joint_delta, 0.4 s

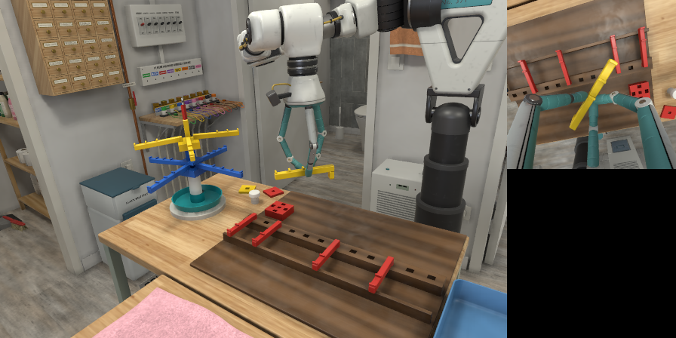R joints 73 47 -70 94 -101 97 -1, 532 -187 1044, 2 3 -100, -70 -72 -3, 6, tips 0 -13 198, 4 6 196, -4 6 197. Torso joints 475. Base. Camera 1140 169 1339, -71 -59 -38, -61 79 -7

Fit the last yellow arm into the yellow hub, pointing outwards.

R505656548544548531605521t500525490i476482487m525481486 B500500500
